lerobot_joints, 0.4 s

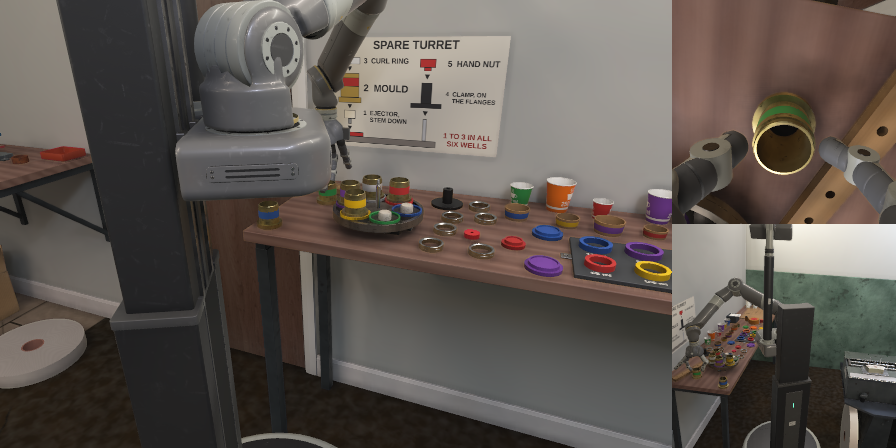R joints -45 63 44 93 -71 57 29, 203 569 65, 0 0 -100, 36 93 0, 57, tips 0 -41 176, 30 125 157, 0 39 178, -30 125 157. Torso joints 890. Base. Camera 115 -693 458, 8 92 -39, 100 -9 -1
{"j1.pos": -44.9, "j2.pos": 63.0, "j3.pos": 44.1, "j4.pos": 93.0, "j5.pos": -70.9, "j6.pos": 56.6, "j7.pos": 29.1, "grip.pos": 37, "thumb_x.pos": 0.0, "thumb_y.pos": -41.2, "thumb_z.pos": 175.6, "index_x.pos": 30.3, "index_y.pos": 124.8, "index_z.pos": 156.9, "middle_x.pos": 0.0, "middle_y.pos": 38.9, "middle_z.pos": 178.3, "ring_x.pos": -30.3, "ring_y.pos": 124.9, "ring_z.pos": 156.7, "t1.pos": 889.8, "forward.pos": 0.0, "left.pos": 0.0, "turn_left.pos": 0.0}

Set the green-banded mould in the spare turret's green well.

{"j1.pos": -45.2, "j2.pos": 63.7, "j3.pos": 43.6, "j4.pos": 92.8, "j5.pos": -71.3, "j6.pos": 55.8, "j7.pos": 29.7, "grip.pos": 22, "thumb_x.pos": 0.0, "thumb_y.pos": -39.4, "thumb_z.pos": 175.6, "index_x.pos": 30.3, "index_y.pos": 124.7, "index_z.pos": 157.0, "middle_x.pos": 0.0, "middle_y.pos": 30.4, "middle_z.pos": 178.3, "ring_x.pos": -30.3, "ring_y.pos": 124.8, "ring_z.pos": 156.7, "t1.pos": 889.8, "forward.pos": 0.0, "left.pos": 0.0, "turn_left.pos": 0.0}
